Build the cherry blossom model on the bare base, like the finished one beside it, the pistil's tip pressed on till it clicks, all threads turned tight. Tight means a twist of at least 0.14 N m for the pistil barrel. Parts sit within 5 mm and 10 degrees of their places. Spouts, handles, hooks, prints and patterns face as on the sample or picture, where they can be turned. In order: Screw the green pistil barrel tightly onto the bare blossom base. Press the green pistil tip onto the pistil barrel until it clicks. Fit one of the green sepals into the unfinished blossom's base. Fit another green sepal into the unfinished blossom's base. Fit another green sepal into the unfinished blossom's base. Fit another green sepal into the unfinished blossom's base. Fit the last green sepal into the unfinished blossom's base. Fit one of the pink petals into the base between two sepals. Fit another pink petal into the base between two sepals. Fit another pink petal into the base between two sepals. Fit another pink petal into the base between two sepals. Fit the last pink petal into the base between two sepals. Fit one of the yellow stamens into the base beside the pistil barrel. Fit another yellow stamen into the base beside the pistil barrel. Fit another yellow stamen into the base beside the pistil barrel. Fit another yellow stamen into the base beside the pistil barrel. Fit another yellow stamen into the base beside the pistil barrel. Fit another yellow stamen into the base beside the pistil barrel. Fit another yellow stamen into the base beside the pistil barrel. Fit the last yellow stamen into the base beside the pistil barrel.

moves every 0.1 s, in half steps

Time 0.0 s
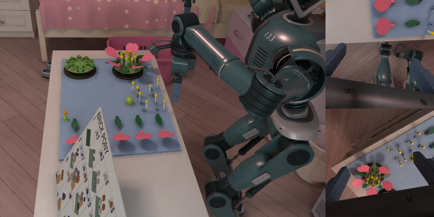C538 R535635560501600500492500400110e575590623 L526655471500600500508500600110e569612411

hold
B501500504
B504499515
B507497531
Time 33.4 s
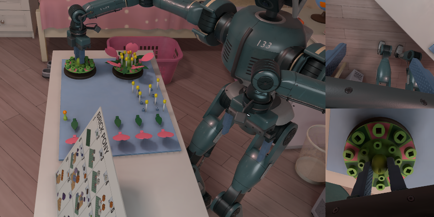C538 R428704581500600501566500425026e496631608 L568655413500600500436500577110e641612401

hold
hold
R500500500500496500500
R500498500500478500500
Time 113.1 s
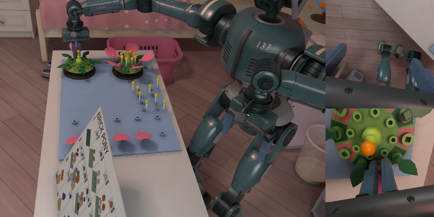C538 R423704591500600501407501462008e495637607 L568655414500600500436499577110e641612402

hold
hold
hold
hold
R500486500
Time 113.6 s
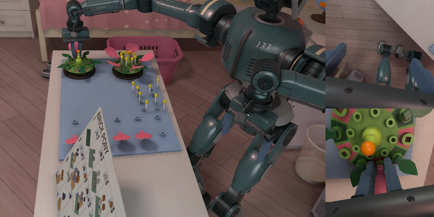C538 R423704592500600501407501462017e495637607 L568655414500600500436499577110e641612402

R501466498500500500526
R506440494
R513420485
R526420466
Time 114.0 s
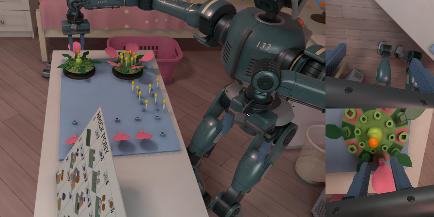C538 R424692590500600501407500462040e497635609 L568655414500600500436500577110e641612402

R545436441502502501500
R561458417502504501500
R570478403503506499500
R575496396
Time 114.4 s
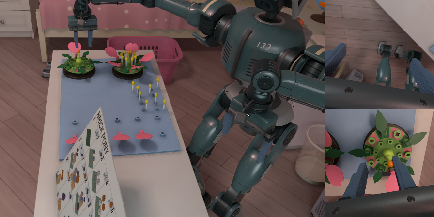C538 R436682574499600502406500465043e499634612 L568655414500600500436500577110e641612402

R577508395501504498500
R578514393500506500500
R576518392500506500500
R576522392501504498500e476496465 Le500500500
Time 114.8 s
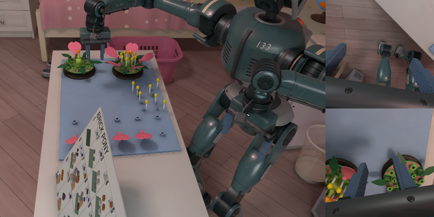C538 R452684552499600503405500468043e497634610 L568655414500600500436500577110e641612402

R575524394501504498500
R578524393502504501500
R577526395503506499500
R575526394
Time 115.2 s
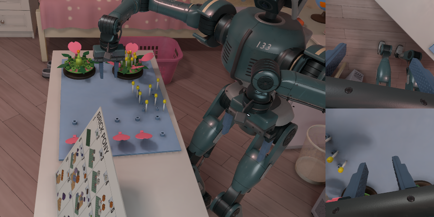C538 R468689529499600505404500471043e490634598 L568655414500600500436500577110e641612402

R575526394500504500500
R575524396500506500500e470506408
R575524394500506500500e474502401
R575524394502506501500
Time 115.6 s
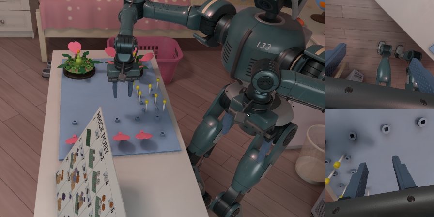C538 R484695507499600505403501474043e484636579 L568655414500600500436500577110e641612402

R575524394
R571524401500504500500 L500500500
R563522413500504500500
R547518434500504500500
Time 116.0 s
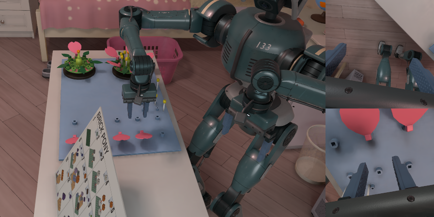C538 R498700486499600506403501477043e483639556 L568655413500600500436500577110e641612402

R531516458
R515512480
hold
hold
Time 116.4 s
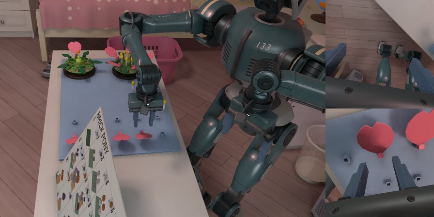C538 R503702480499600507402501478043e484640549 L568655414500600500436500577110e641612402

R499502502500500500493
R497510503
R496522507500502500493
R496530507
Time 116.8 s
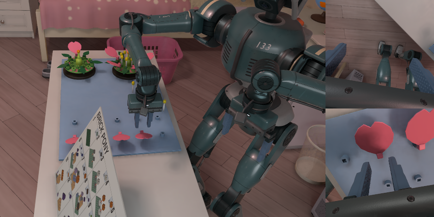C538 R502704481499600507402501479029e484641550 L568655414500600500436499577110e641612402

R497534503500500500493
R497532501
R500528500
R500518500
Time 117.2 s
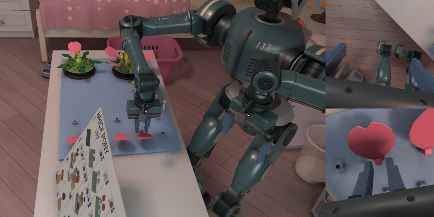C538 R502711482499600507402501479022e484645550 L568655414500600500436499577110e641612402

R500510500
hold
hold
R501500498500500500493
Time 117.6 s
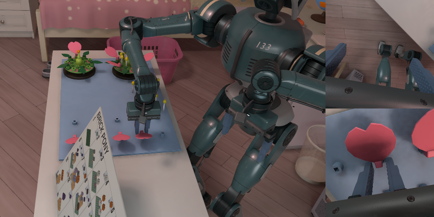C538 R502712482499600507402501479022e484645550 L568655414500600500436499577110e641612402

hold
R500500500500500500493
R500498500500500500494
R500500500500500500496
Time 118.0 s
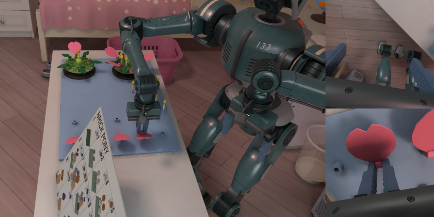C538 R502712482499600507402501479011e484645550 L568655414500600500436499577110e641612402

hold
R500500500500500500496
hold
R500500500500500500497
R500500500500500500497
R500500500500500500497
R500498500
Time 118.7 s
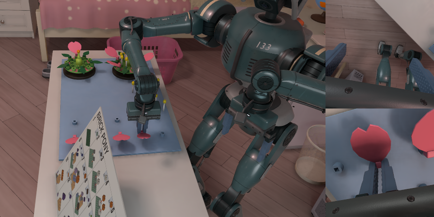C538 R502712482499600507402501479008e484645550 L568655414500600500436499577110e641612402

R500486500
R499474502500500500497
R493470508500504500500
R483474520500510500500
